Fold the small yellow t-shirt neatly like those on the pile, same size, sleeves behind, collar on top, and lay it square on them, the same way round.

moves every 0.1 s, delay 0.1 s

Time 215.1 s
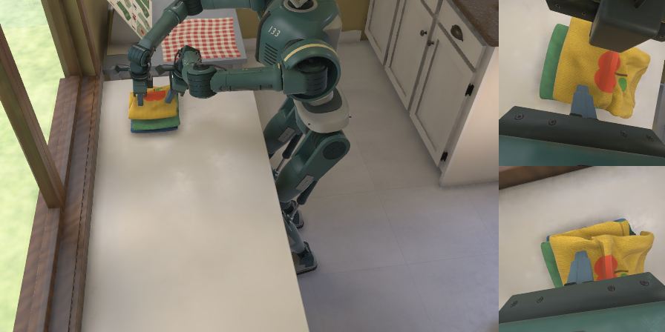C546 R405801623487599503484494599000e451730684 L429801626456590498484495599000e471726560

R501507499499500500500 L500507499499500500500e500500505
R501504499 L500504499499500500500e500498503
R500502499499500500500 L500502499
R500501497 L501501497
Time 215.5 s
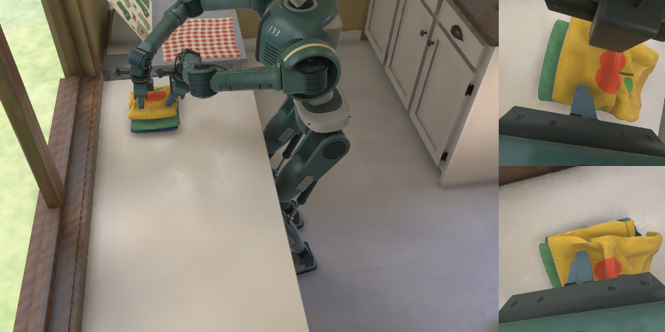C546 R405804622487599502484496599000e452732684 L429804626456590496484496599000e471727561

R500500495 L501500495
R501500494 L501500494
R501500493 L500500493
R501500493 L501500493
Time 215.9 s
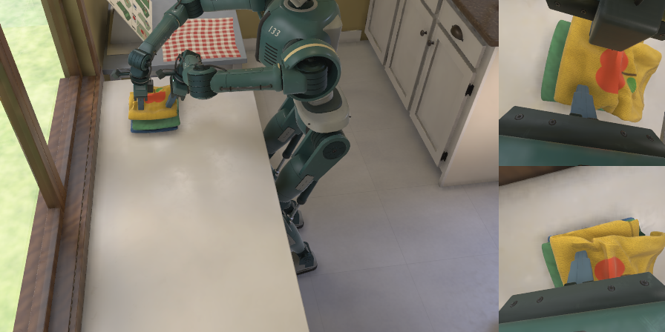C546 R406804620487599502484496599000e451732682 L429805624456590496484496599000e471727559

R501500493 L501500493
R501500493 L501500493
R500500494 L501500493
R500500494 L501500494
